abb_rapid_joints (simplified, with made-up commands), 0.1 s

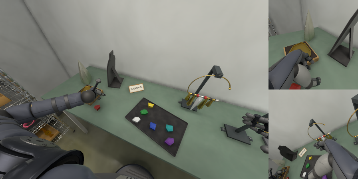R joints -33 45 65 142 -72 64 -115, 333 -279 356, 20 94 -28, 95 -26 -16, 96, tips 15 -12 123, 21 106 124, 4 106 125, -13 107 122, -28 104 102. L joints 13 75 -36 120 15 -68 138, 511 425 99, 57 -19 -80, -32 -95 0, 31, tips 15 -15 125, 15 -78 126, 6 -44 74, -10 -41 66, -21 -39 59. Torso joints 834. Base. Camera 127 26 619, 68 22 -70, 31 -95 0
T_ROB_R: MoveAbsJ [-33.2,44.5,64.7,142.2,-71.8,64.5,-114.6], v10, fine, tool0;
T_ROB_R: g_MoveTo 96.0;
T_ROB_R: Set_thumb [14.9,-12.1,123.0];
T_ROB_R: Set_index [21.1,105.7,124.2];
T_ROB_R: Set_middle [3.9,106.3,125.3];
T_ROB_R: Set_ring [-12.5,106.7,121.6];
T_ROB_R: Set_little [-28.1,104.4,102.2];
T_ROB_L: MoveAbsJ [13.1,75.3,-35.8,119.8,14.7,-68.3,137.7], v10, fine, tool0;
T_ROB_L: g_MoveTo 30.9;
T_ROB_L: Set_thumb [15.1,-15.2,124.6];
T_ROB_L: Set_index [14.9,-78.4,125.9];
T_ROB_L: Set_middle [6.2,-43.7,74.3];
T_ROB_L: Set_ring [-10.3,-40.6,65.8];
T_ROB_L: Set_little [-21.1,-39.3,59.4];
Set_torso [834.0];
Set_base [0.0,0.0,0.0];

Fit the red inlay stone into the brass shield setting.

T_ROB_R: MoveAbsJ [-33.2,44.6,64.6,142.2,-71.8,64.5,-114.6], v10, fine, tool0;
T_ROB_R: Set_thumb [14.9,-12.0,123.1];
T_ROB_L: MoveAbsJ [9.4,84.5,-36.3,117.4,19.4,-47.3,129.8], v400, fine, tool0;
T_ROB_L: g_MoveTo 30.7;
T_ROB_L: Set_thumb [15.2,-15.0,124.6];
T_ROB_L: Set_index [14.9,-78.5,125.9];
T_ROB_L: Set_middle [6.1,-43.7,74.3];
T_ROB_L: Set_ring [-10.4,-40.5,65.9];
T_ROB_L: Set_little [-20.7,-39.4,59.4];
